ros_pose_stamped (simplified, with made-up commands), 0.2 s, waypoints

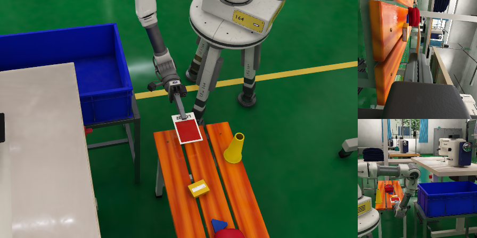R 508 64 502, 71 70 0, 0 0 100, 0. Camera 1301 380 1667, -54 -23 -81, -49 87 8
pose: {position: {x: 0.5075, y: 0.0635, z: 0.5024}, orientation: {x: 0.274, y: 0.653, z: 0.650, w: 0.274}}
gripper: {position: 0.0003}

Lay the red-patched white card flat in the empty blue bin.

pose: {position: {x: 0.5123, y: 0.0677, z: 0.5073}, orientation: {x: 0.273, y: 0.653, z: 0.651, w: 0.275}}
gripper: {position: 0.0000}
